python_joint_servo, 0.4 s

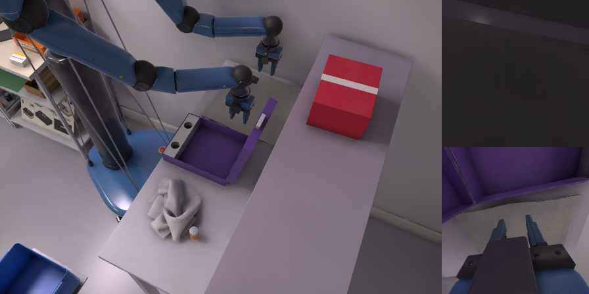R joints -32 38 52 0 -89 122, 565 84 63, 0 1 -100, -100 1 0, 44. L joints 16 25 74 0 -99 73, 566 357 64, 0 0 -100, 100 -1 0, 44. Torso joints 790. Base. Camera 882 -717 1195, -24 48 -84, 90 44 -1
right.servo_j([-0.551, 0.657, 0.912, 0.006, -1.561, 2.128])
right.gripper.move(0.044)
left.servo_j([0.283, 0.435, 1.287, 0.001, -1.721, 1.281])
left.gripper.move(0.044)
torso.move(0.790)
base.move(0.000, 0.000, 0.000)

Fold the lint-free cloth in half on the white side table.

right.servo_j([-0.543, 0.709, 0.664, 0.036, -1.348, 2.112])
left.servo_j([0.288, 0.451, 1.112, 0.001, -1.561, 1.276])
